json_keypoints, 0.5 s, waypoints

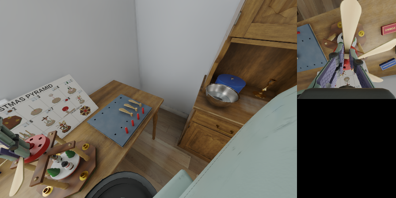R 517 198 300, -2 -4 -100, -14 99 -3, 12. Base. Head -35 43. Camera 224 -47 597, 60 -42 -68, -57 -82 0
{"arm": {"points": [518.9, 202.4, 419.9, 519.1, 182.1, 300.6, 514.7, 213.9, 299.5]}, "base": [0.0, 0.0, 0.000], "head": [-0.605, 0.751]}

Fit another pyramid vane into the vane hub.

{"arm": {"points": [519.1, 202.4, 411.7, 519.1, 183.9, 292.2, 515.2, 212.2, 291.3]}, "base": [-0.1, 0.0, 0.000]}
